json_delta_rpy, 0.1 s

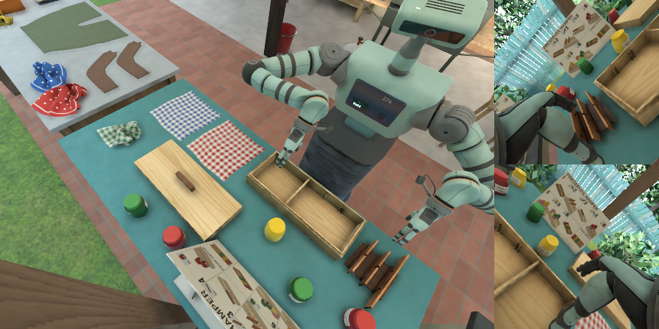R 456 -102 980, 0 0 -100, 100 0 0, 81, tips 13 -10 103, 18 89 104, 3 90 105. L 390 325 943, 0 0 -100, -100 0 0, 81, tips 13 10 103, 18 -89 104, 3 -90 105. Base. Camera 942 83 1646, -44 -33 -83, -68 73 7

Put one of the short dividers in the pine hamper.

{"base": {"forward": 1.6, "left": 10.9, "turn_left": 0.0}}
